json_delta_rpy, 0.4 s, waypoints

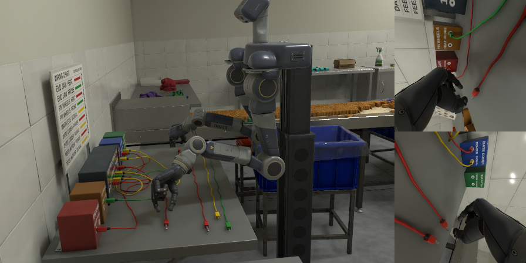R 377 -366 55, -4 -71 -71, 100 -6 1, 11, tips 15 28 124, 15 65 126, 6 44 74, -10 40 66, -21 39 60. L 445 383 55, 2 71 -71, -100 2 0, 11, tips 15 -28 124, 15 -65 126, 7 -44 74, -10 -40 66, -21 -39 59. Base. Camera 406 1492 589, -7 -97 -25, -100 8 -5

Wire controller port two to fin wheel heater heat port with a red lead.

{"right": {"position": {"x": -3.9, "y": -1.7, "z": -1.4}, "rotation": {"roll": 0.0, "pitch": 0.2, "yaw": -0.8}, "grip": 0.11, "thumb": {"thumb_x": -0.1, "thumb_y": 0.1, "thumb_z": 0.0}, "index": {"index_x": -0.2, "index_y": -0.3, "index_z": 0.0}, "middle": {"middle_x": -0.2, "middle_y": 0.2, "middle_z": -0.2}, "ring": {"ring_x": 0.0, "ring_y": 0.0, "ring_z": -0.1}, "little": {"little_x": 0.3, "little_y": -0.1, "little_z": 0.1}}, "left": {"position": {"x": -2.0, "y": 5.1, "z": -0.7}, "rotation": {"roll": 0.0, "pitch": 0.1, "yaw": 1.0}, "grip": 0.11, "thumb": {"thumb_x": -0.1, "thumb_y": 0.4, "thumb_z": -0.2}, "index": {"index_x": -0.1, "index_y": 0.2, "index_z": 0.0}, "middle": {"middle_x": -0.1, "middle_y": 0.5, "middle_z": -0.5}, "ring": {"ring_x": -0.1, "ring_y": 0.0, "ring_z": -0.2}, "little": {"little_x": -0.4, "little_y": 0.1, "little_z": -0.7}}}
